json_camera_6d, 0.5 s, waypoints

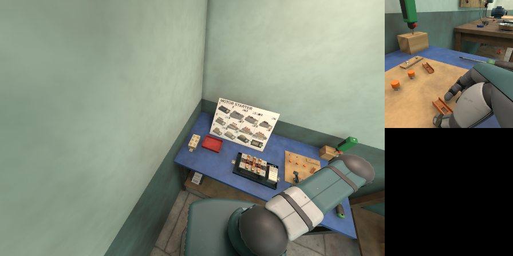R 686 335 922, 17 -1 99, 97 18 -16, 17, tips 15 24 124, 15 69 126, 7 44 74. Base. Camera 957, 0 -63 -78
{"arm": {"position": [0.686, 0.335, 0.922], "rotation": [0.173, -0.984, -0.037, 0.971, 0.176, -0.162], "gripper": 0.017, "thumb": [0.015, 0.024, 0.124], "index": [0.015, 0.069, 0.126], "middle": [0.007, 0.044, 0.074]}, "base": [0.000, 0.000, 0.000]}

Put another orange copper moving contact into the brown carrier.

{"arm": {"position": [0.686, 0.339, 0.925], "rotation": [0.172, -0.984, -0.037, 0.970, 0.176, -0.166], "gripper": 0.012, "thumb": [0.015, 0.029, 0.124], "index": [0.015, 0.063, 0.126], "middle": [0.007, 0.044, 0.074]}, "base": [0.000, 0.000, 0.000]}
